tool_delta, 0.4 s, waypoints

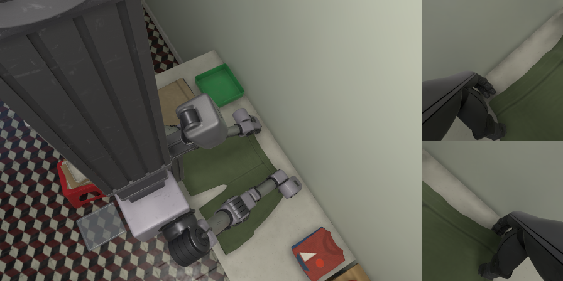R 476 1615 404, -14 99 -7, 78 16 60, 64, tips 15 7 125, 24 86 126, 5 86 125, -14 86 122, -36 86 110. L 306 1616 704, -13 99 -9, -92 -15 -36, 64, tips 15 -7 124, 24 -86 125, 5 -86 125, -14 -86 122, -36 -87 110. Base. Camera 1641, 5 93 37, 100 -6 0

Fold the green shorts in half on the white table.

R490490448494500500499t500500500i500500500m500501500r500500500l500500500 L491510447506500500499t500500500i500500500m500500500r500501500l500501500
